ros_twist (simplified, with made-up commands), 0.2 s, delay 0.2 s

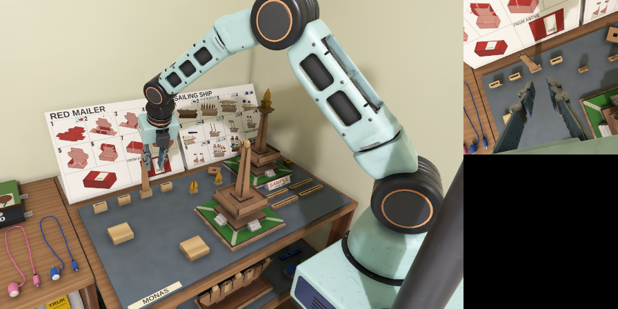R 647 195 176, 37 -5 -93, -11 -99 1, 27. Base. Camera -141 525 674, 69 -55 -48, -59 -81 8

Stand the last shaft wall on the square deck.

twist: {linear: {x: 0.013, y: 0.000, z: -0.002}, angular: {x: 0.00, y: 0.00, z: 0.03}}
gripper: {position: 0.027}
cmd_vel: {linear: {x: 0.000, y: 0.000}, angular: {z: 0.00}}
